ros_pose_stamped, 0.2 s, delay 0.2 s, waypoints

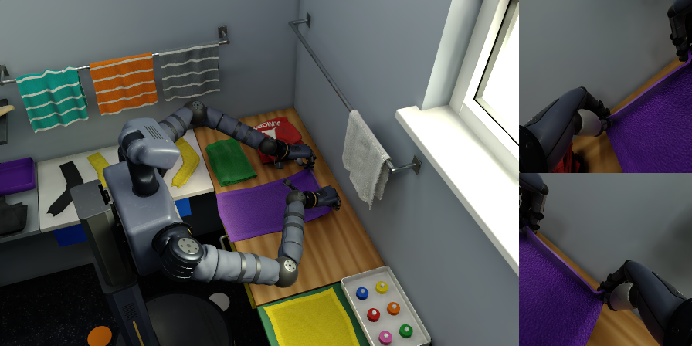R 711 -36 859, 41 3 -91, 91 6 41, 0, tips 14 41 124, 22 51 126, 5 50 127, -13 47 122, -28 49 109. L 739 167 858, 38 -12 -92, -88 26 -40, 0, tips 15 -41 125, 21 -53 126, 2 -50 125, -12 -47 122, -28 -49 109. Base. Camera -100 -1083 2397, 30 62 -73, 90 -44 -1
right_pose: {position: {x: 0.7111, y: -0.0362, z: 0.8592}, orientation: {x: 0.669, y: 0.713, z: 0.153, w: 0.142}}
right_gripper: {position: 0.0000}
right_thumb: {thumb_x: 0.0144, thumb_y: 0.0413, thumb_z: 0.1241}
right_index: {index_x: 0.0225, index_y: 0.0514, index_z: 0.1260}
right_middle: {middle_x: 0.0046, middle_y: 0.0503, middle_z: 0.1268}
right_ring: {ring_x: -0.0127, ring_y: 0.0474, ring_z: 0.1220}
right_little: {little_x: -0.0279, little_y: 0.0493, little_z: 0.1093}
left_pose: {position: {x: 0.7387, y: 0.1669, z: 0.8579}, orientation: {x: -0.586, y: 0.784, z: -0.166, w: 0.122}}
left_gripper: {position: 0.0000}
left_thumb: {thumb_x: 0.0149, thumb_y: -0.0407, thumb_z: 0.1250}
left_index: {index_x: 0.0211, index_y: -0.0534, index_z: 0.1265}
left_middle: {middle_x: 0.0016, middle_y: -0.0498, middle_z: 0.1248}
left_ring: {ring_x: -0.0124, ring_y: -0.0471, ring_z: 0.1218}
left_little: {little_x: -0.0277, little_y: -0.0487, little_z: 0.1090}
base: {forward: 0.0000, left: 0.0000, turn_left: 0.000}

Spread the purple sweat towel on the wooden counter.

right_pose: {position: {x: 0.7287, y: -0.0393, z: 0.8343}, orientation: {x: 0.680, y: 0.720, z: 0.100, w: 0.098}}
right_thumb: {thumb_x: 0.0207, thumb_y: 0.0792, thumb_z: 0.1022}
right_index: {index_x: 0.0178, index_y: 0.0261, index_z: 0.1126}
right_middle: {middle_x: 0.0050, middle_y: 0.0355, middle_z: 0.1182}
right_little: {little_x: -0.0278, little_y: 0.0501, little_z: 0.1093}
left_pose: {position: {x: 0.7566, y: 0.1648, z: 0.8327}, orientation: {x: -0.601, y: 0.787, z: -0.109, w: 0.085}}
left_thumb: {thumb_x: 0.0210, thumb_y: -0.0821, thumb_z: 0.1006}
left_index: {index_x: 0.0190, index_y: -0.0283, index_z: 0.1139}
left_middle: {middle_x: 0.0049, middle_y: -0.0397, middle_z: 0.1192}
left_ring: {ring_x: -0.0124, ring_y: -0.0482, ring_z: 0.1217}
left_little: {little_x: -0.0271, little_y: -0.0492, little_z: 0.1087}
base: {forward: 0.0003, left: 0.0000, turn_left: 0.000}
